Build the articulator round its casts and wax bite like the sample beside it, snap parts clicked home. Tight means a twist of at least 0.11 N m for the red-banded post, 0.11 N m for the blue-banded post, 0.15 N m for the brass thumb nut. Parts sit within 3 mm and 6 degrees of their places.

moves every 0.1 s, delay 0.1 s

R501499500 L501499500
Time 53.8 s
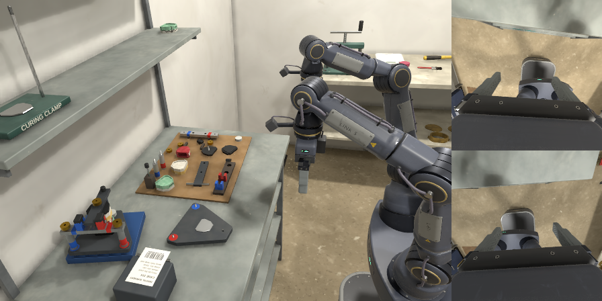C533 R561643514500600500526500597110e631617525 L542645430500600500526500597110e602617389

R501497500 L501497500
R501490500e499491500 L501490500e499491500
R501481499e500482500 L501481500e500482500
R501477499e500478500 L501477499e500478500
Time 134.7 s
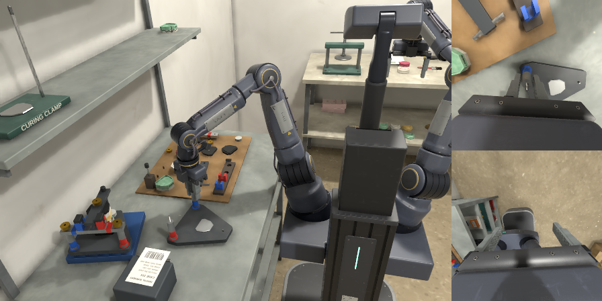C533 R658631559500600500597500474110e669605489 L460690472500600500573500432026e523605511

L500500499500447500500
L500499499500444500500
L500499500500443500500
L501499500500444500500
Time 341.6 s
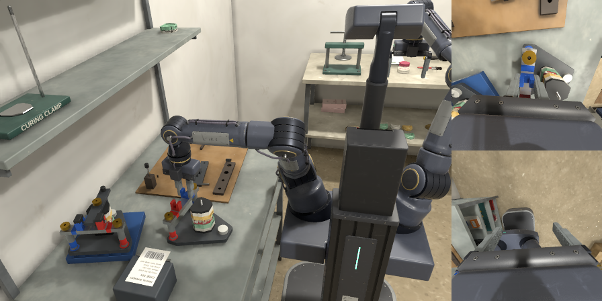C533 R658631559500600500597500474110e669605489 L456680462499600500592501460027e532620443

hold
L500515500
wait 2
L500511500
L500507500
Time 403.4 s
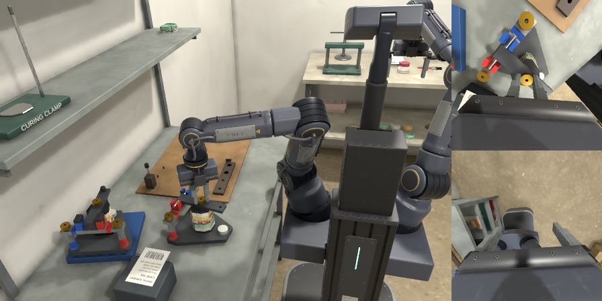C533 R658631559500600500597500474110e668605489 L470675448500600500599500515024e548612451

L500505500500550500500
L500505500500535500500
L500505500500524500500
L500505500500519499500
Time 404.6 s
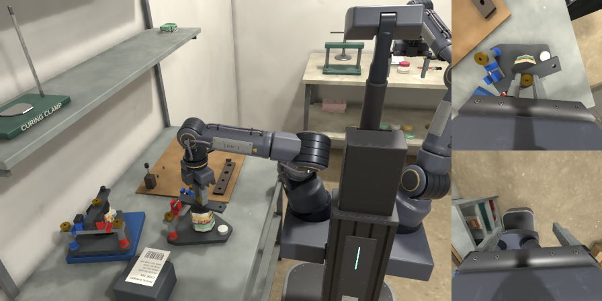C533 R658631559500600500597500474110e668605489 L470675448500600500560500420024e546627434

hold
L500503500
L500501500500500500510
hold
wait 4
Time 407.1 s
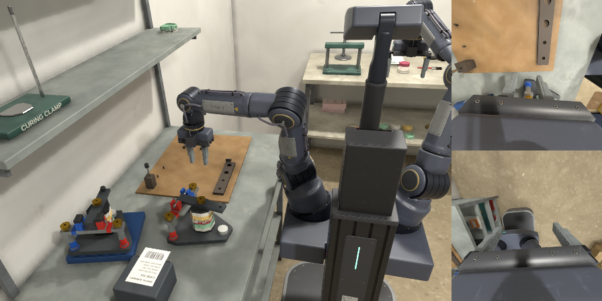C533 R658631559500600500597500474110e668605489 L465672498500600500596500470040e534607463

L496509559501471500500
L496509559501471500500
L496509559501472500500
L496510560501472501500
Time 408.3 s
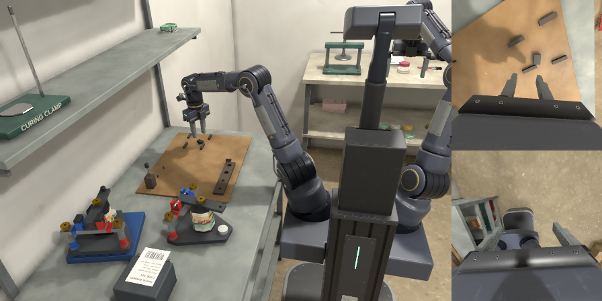C533 R658631559500600500597500474110e668605489 L457688575500600499567500574040e516612526

L499514513501496500500
L500511503
L501507498
L501504498
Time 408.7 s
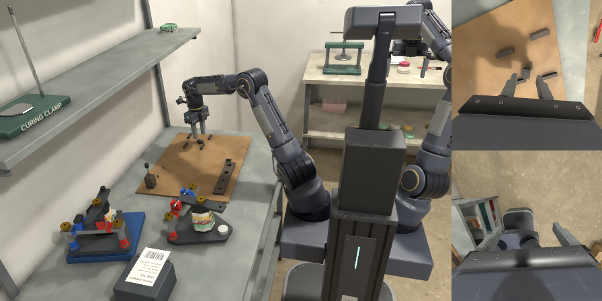C533 R658631559500600500597500474110e668605489 L456695582500600500561500579040e514617533

L501502499
hold
hold
L500499499
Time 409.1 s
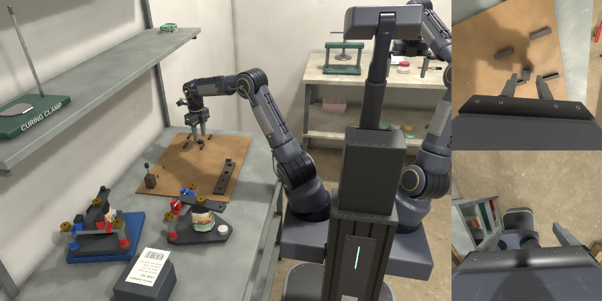C533 R658631559500600500597500474110e668605489 L457696582500600500561500579040e514617533

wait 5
L501498498
hold
hold
hold
L500508499500500500490
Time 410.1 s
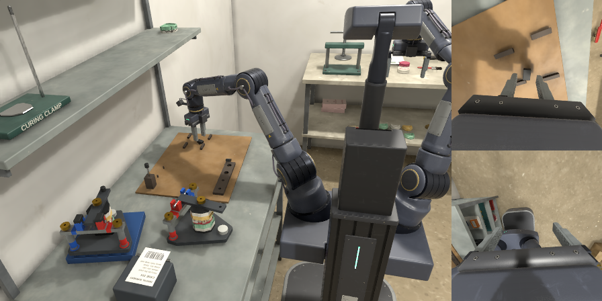C533 R658631559500600500597500474110e668605489 L457696582500600500561500579040e514617533

L500516499
L501513499
L501505499
hold
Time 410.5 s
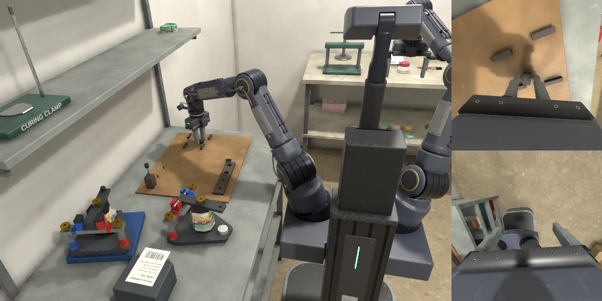C533 R658631559500600500597500474110e668605489 L457701582500600500561500579030e514618534

hold
L500499499500499500478
hold
hold
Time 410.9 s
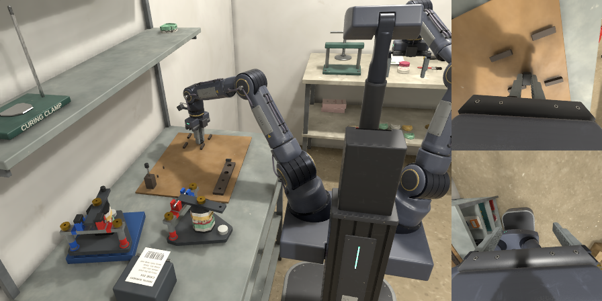C533 R658631559500600500597500474110e668605489 L457701582500600500561500580017e514618534

hold
L501498499
L501495499
L501490499
L500485499
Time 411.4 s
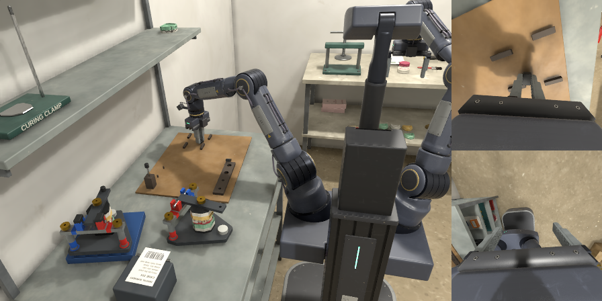C533 R658631559500600500597500474110e668605489 L457700582500600500561500580017e514618534

L500483499
L501489498
hold
L501499499
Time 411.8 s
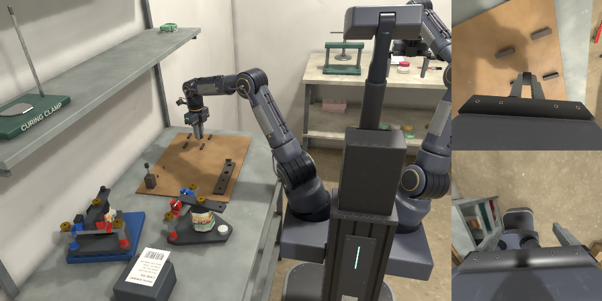C533 R658631559500600500597500474110e668605489 L457695582500600500561500580017e514617533

hold
L500497498
L500490491
L499482481
L498478468501499500500
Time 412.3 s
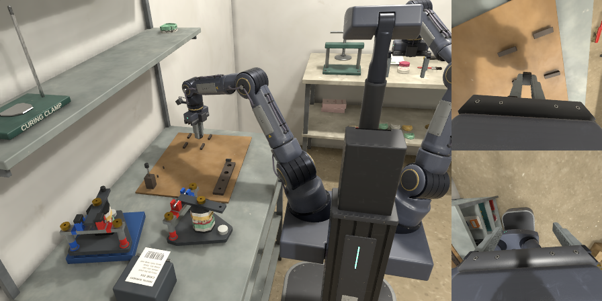C533 R658631559500600500597500474110e668605489 L456693579500600500561500580017e515616532

L497479457500498500500
L497480448500497500500
L496481443499497500500
L496482441499497500500
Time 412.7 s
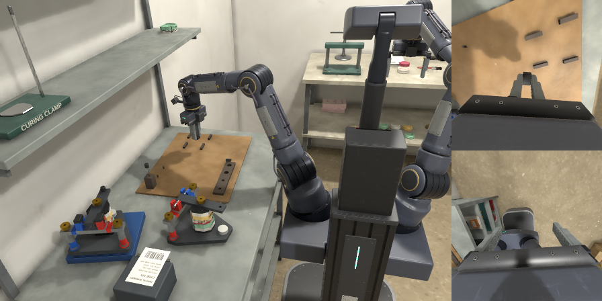C533 R658631559500600500597500474110e668605489 L456684560500600501558500581017e517609518

L496483441500497500500
L496484441500497500500
L496485439500496500500
L496486441499496500500
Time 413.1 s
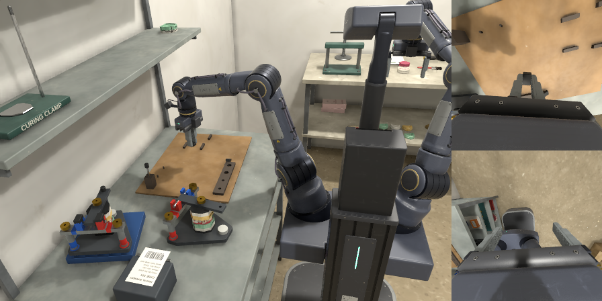C533 R658631559500600500597500474110e668605489 L454677535500600500554500584017e522604501

L495486442499496500500
L495486440500496500500
L496487440500496500500
L496488439499496500500
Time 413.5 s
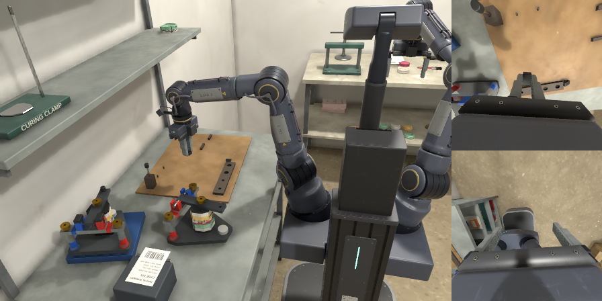C533 R658631559500600500597500474110e668605489 L453671509500600500549500587017e527603490

L496489441499497500500
L495490441500497500500
L495490441500497500500
L495491441499497500500e493502499
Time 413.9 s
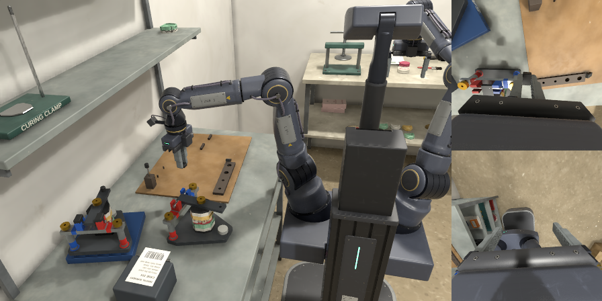C533 R658631559500600500597500474110e668605489 L452667483500600501544499590017e530602486

L496493442499497500500e491504488
L496494442500497500500
L496498448500498500500
L497503457499498500500
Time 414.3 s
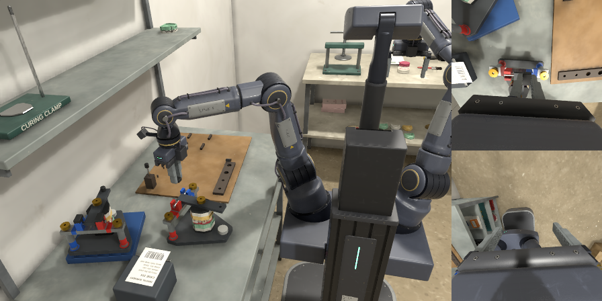C533 R658631559500600500597500474110e668605489 L451664459500600501541499591017e526604480

L498508469
L499510484
L500510495
L501507500
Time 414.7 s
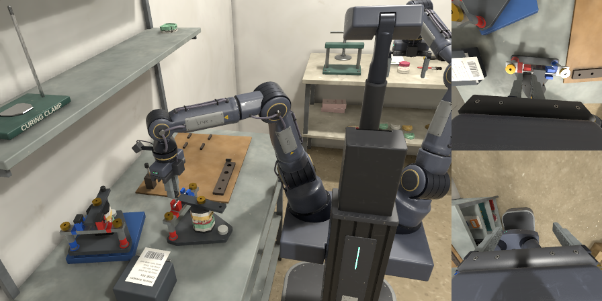C533 R658630559500600500597500474110e668605489 L450668448501600500540500592017e525607470

L500505500
hold
L501501500
L501500500
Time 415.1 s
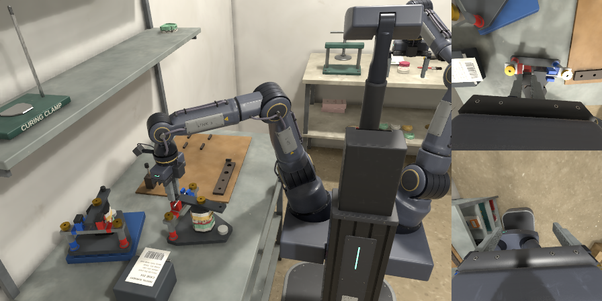C533 R658631559500600500597500474110e668605489 L450670448500600500540500592017e525608470

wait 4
L500500500
hold
hold
hold
L501503500
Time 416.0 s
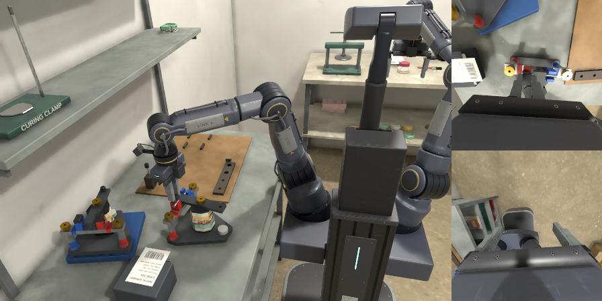C533 R658631559500600500597500474110e668605489 L450670448500600500540500592017e525608470

L501505500
L501505500
L501505499
L500505499
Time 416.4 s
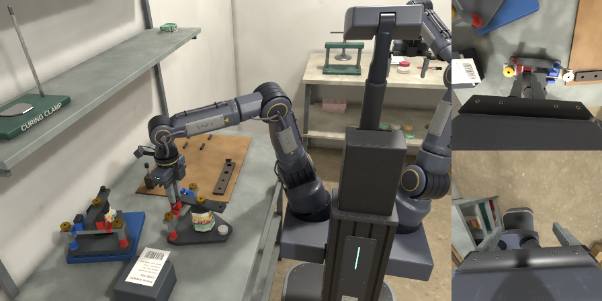C533 R658631559500600500597500474110e668605489 L450672448500600500540500592017e525608470

L500505500
hold
hold
L500504500
L501507500
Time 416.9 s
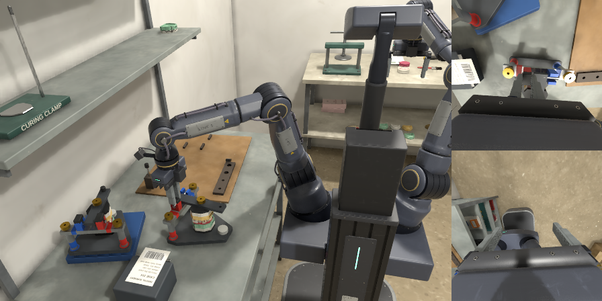C533 R658631559500600500597500474110e668605489 L450673448500600499540500592017e525608469

L501510500
L501512500
L500513500
L500514500
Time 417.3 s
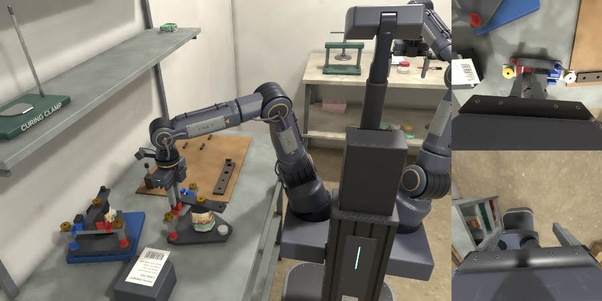C533 R658631559500600500597500474110e668605489 L450674448500600499540501592017e525608469

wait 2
L500510500
L501506500
L501502500
L501499500
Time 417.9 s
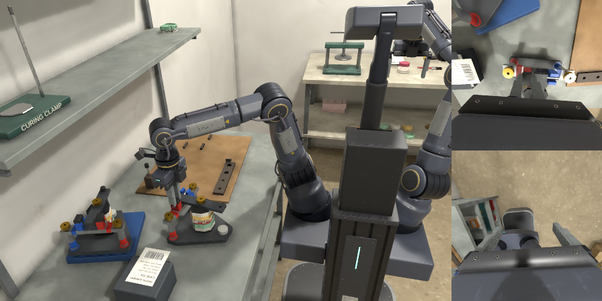C533 R658631559500600500597500474110e668605489 L450674448500600499540501592017e525608469

L501498500
hold
hold
L501499500
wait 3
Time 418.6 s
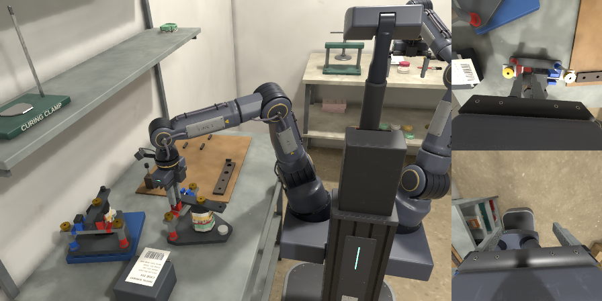C533 R658630559500600500597500474110e668605489 L450674448500600500540500592017e525608469

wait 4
L501499500500500500510
L501499500500500500509
hold
hold
L501497501
L503488505500501500500
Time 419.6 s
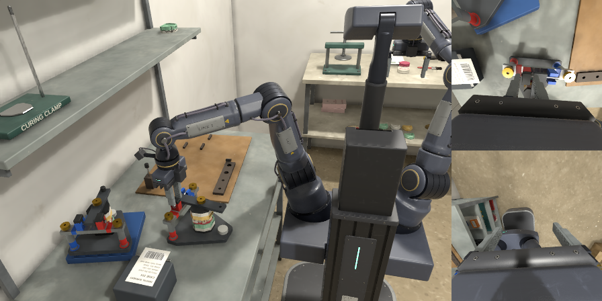C533 R658630559500600500597500474110e668605489 L450673448500600500540500592026e525608469

L507481513500504499500
L514484528499508498500
L519492540497512497506
L522500544496515495500e516491528
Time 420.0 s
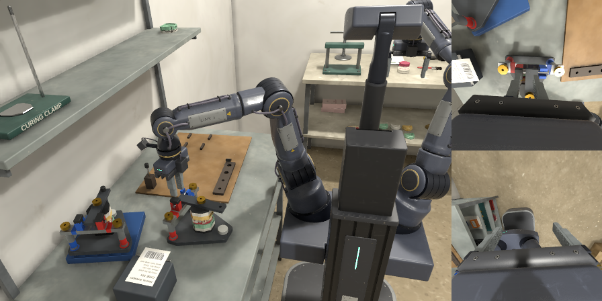C533 R658630559500600500597500474110e668605489 L453668454502600499545500589026e527605476

L521504543497516495500e517495505
L522505543496518495500e517498491
L524506548494522494500e514499488
L525507551493524494500
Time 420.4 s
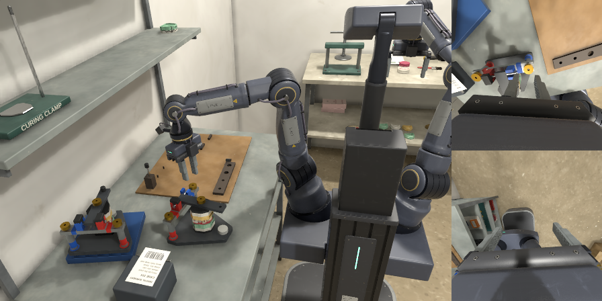C533 R658631559500600500597500474110e668605489 L461669474508599491565502576032e535602481

L525508553493526495500
L524510552492527496500
L524511551491527496500
L523513552491527497500
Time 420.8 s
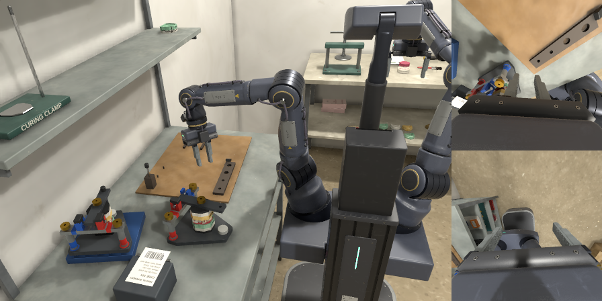C533 R658631559500600500597500474110e668605489 L471672497509597476589503545032e536602478

L522514550491526498500
L522515550491525499500
L522517551492524500500
L520519549493521501500
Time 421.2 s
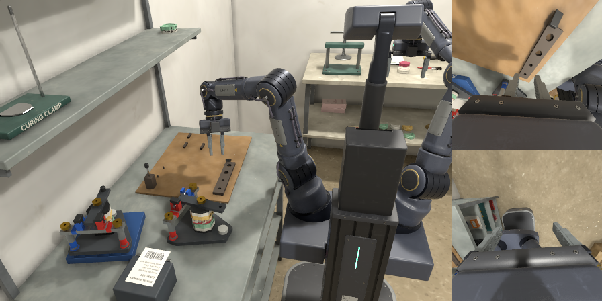C533 R658631559500600500597500474110e668605489 L480679519499592460600504507032e529603485

L518520543494517501500
L515522535496513501500
L510523524498509500500
L506521513499506500500
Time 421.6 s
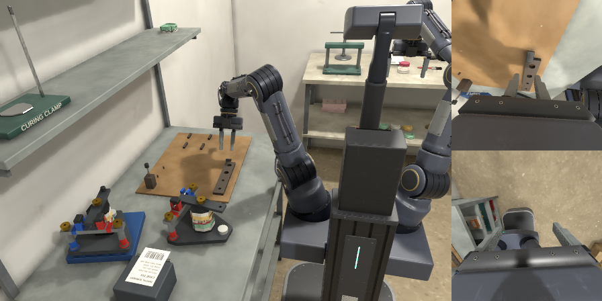C533 R658631559500600500597500474110e668605489 L488688539486587453598504479032e522604500

L502516505
L500510500
L500506499
L500503499
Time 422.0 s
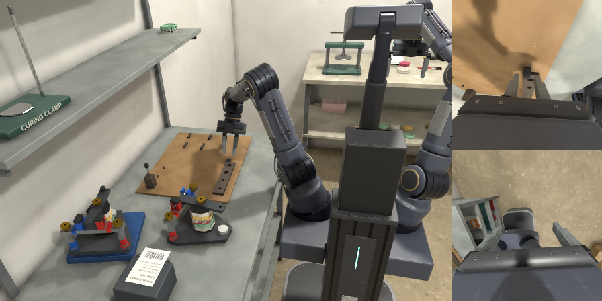C533 R658631559500600500597500474110e668605489 L489695543484587453596504474032e520605506

L500501499
hold
L500500499
hold
hold
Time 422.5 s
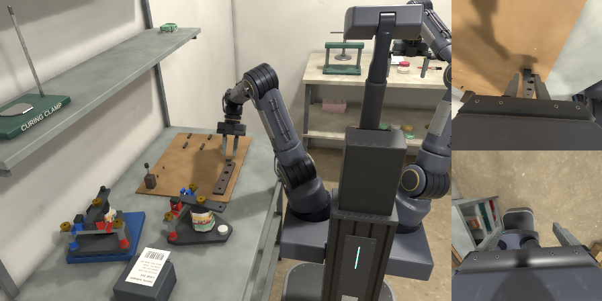C533 R658631559500600500597500474110e668605489 L489696543484587453597504474032e520605506

hold
L499506496500499501497
L498511493500498501500
L499510493
L500504496
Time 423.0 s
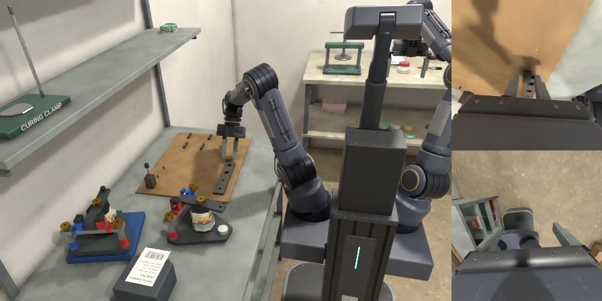C533 R658631559500600500597500474110e668605489 L489699541484587453597505476032e520606507

hold
hold
L500499499500500500479
hold
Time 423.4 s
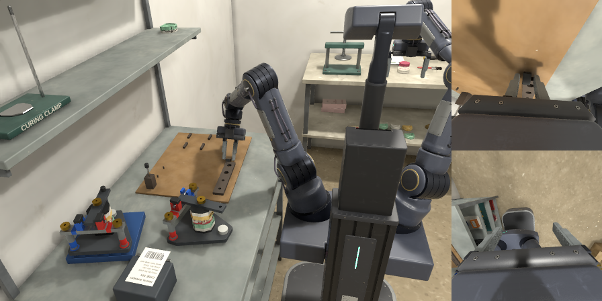C533 R658631559500600500597500474110e668605489 L488700541484587453597505476029e520606507

hold
hold
L500497499
L500493499
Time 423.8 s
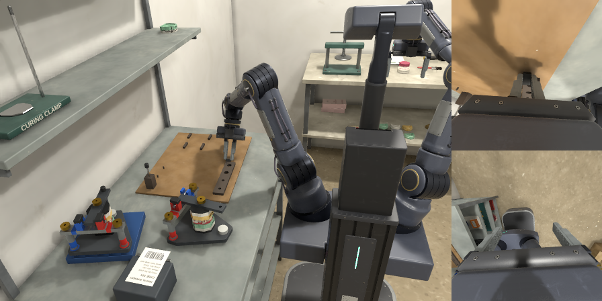C533 R658631559500600500597500474110e668605489 L488700541484587452597505476017e520606507

L501488499
L501484499
L500485499
hold
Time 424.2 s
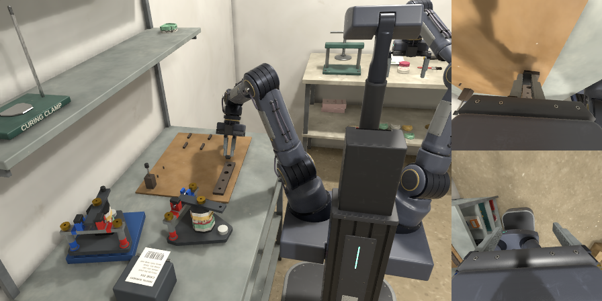C533 R658631559500600500597500474110e668605489 L488695541484587453597505476017e521605505

hold
hold
L498489493501497500500
L495479485502494500500
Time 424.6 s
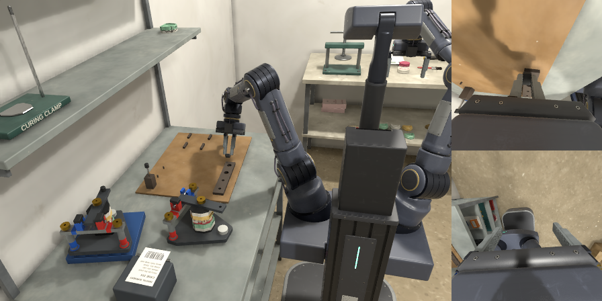C533 R658631559500600500597500474110e668605489 L488694540484587452597505476017e521605504

L491475474504490499500
L487477466505485499500
L484477458507480499500
L482477454508477499500
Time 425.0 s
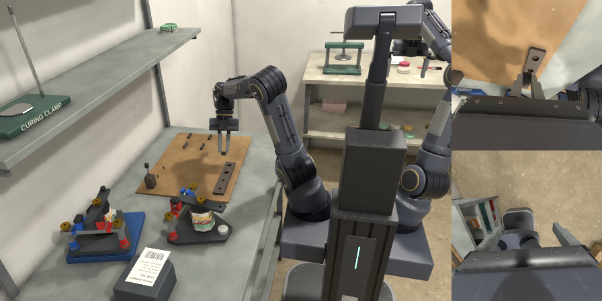C533 R658631559500600500597500474110e668605489 L484683528494590457600505495017e524603493

L481478452510474500500
L480480452511472501500
L479480451511470502500
L478481452510470504500
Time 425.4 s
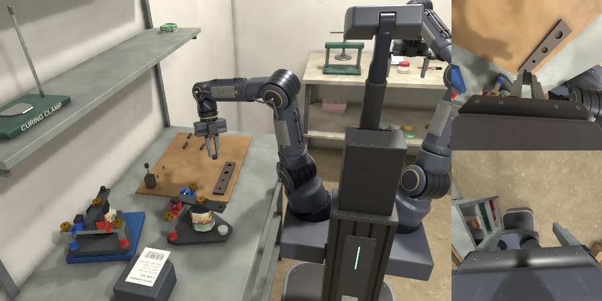C533 R658631559500600500597500474110e668605489 L476674508508596472594503535017e533603480

L478484453509471505500
L477484451509471506500
L476485450508472506500
L476487450507474507500
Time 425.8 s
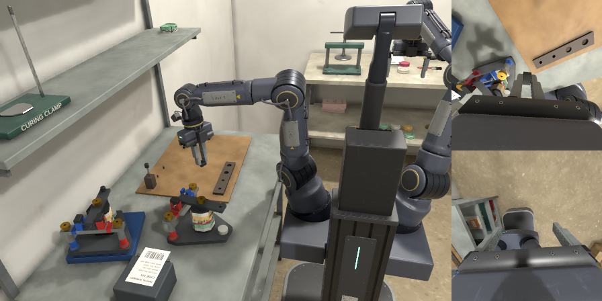C533 R658631559500600500597500474110e668605489 L467667487509599490569501572017e538602478

L477490452505478506500
L479493457504483505500
L483500465502487504500e486501510
L488507474501492503500e489502505
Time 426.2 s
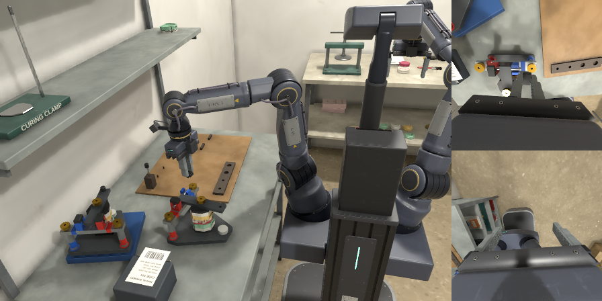C533 R658631559500600500597500474110e668605489 L458664467502600499544499590017e534602481

L493510486500496502500e493502501
L498510495e498501500
L500508499
L501505500
